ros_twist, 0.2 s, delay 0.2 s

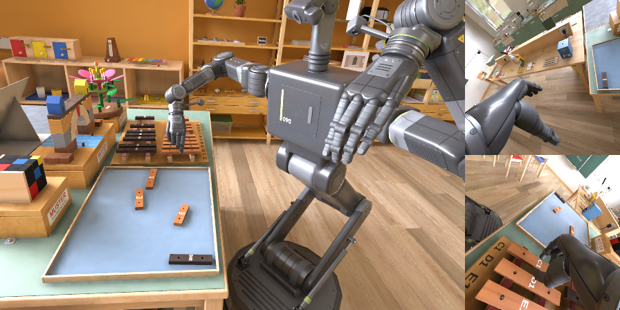R 280 -407 60, 0 0 -100, 49 87 0, 14, tips 15 27 124, 15 68 125, 7 44 67, -10 41 60, -21 40 55. L 415 341 403, 0 0 -100, -100 0 0, 96, tips 15 12 123, 21 -106 124, 4 -106 125, -13 -107 122, -28 -104 102. Base. Camera 862 548 586, -60 -67 -44, -76 65 7

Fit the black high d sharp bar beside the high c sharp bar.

right_twist: {linear: {x: 0.125, y: 0.139, z: 0.092}, angular: {x: 0.00, y: -0.01, z: -0.05}}
right_gripper: {position: 0.017}
right_thumb: {thumb_x: 0.003, thumb_y: 0.005, thumb_z: 0.000}
right_index: {index_x: 0.000, index_y: 0.000, index_z: 0.000}
right_middle: {middle_x: -0.002, middle_y: 0.000, middle_z: 0.018}
right_ring: {ring_x: 0.000, ring_y: -0.006, ring_z: 0.013}
right_little: {little_x: -0.004, little_y: -0.001, little_z: 0.009}
left_twist: {linear: {x: -0.002, y: 0.001, z: 0.000}, angular: {x: 0.00, y: 0.00, z: 0.00}}
left_gripper: {position: 0.096}
left_thumb: {thumb_x: 0.000, thumb_y: 0.000, thumb_z: 0.000}
left_index: {index_x: 0.000, index_y: 0.000, index_z: 0.000}
left_middle: {middle_x: 0.000, middle_y: 0.000, middle_z: 0.000}
left_ring: {ring_x: 0.000, ring_y: 0.000, ring_z: 0.000}
left_little: {little_x: 0.000, little_y: 0.000, little_z: 0.000}
cmd_vel: {linear: {x: 0.000, y: 0.000}, angular: {z: 0.00}}
